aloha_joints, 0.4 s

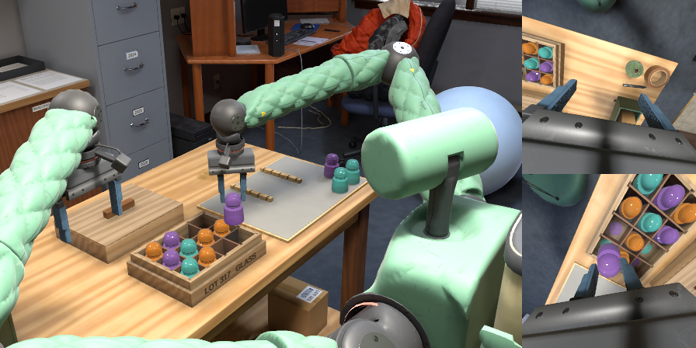R joints 127 46 -112 121 -67 82 -65, 627 -157 182, 0 -1 -100, 73 68 -1, 40. L joints 127 57 -98 115 118 -103 60, 610 278 325, 0 0 -100, 0 100 0, 110. Torso joints 491. Base. Camera -214 875 883, 53 -73 -43, -81 -58 -2
[2.221, 1.002, -1.705, 2.016, 2.063, -1.791, 1.046, 1.00, 2.209, 0.797, -1.963, 2.105, -1.161, 1.438, -1.127, 0.36, 0.491, 0.000, 0.000, 0.000]

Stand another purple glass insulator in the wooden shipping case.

[2.222, 1.001, -1.704, 2.016, 2.064, -1.791, 1.048, 1.00, 2.167, 0.709, -1.960, 2.108, -1.182, 1.373, -1.048, 0.27, 0.491, 0.000, 0.000, 0.000]
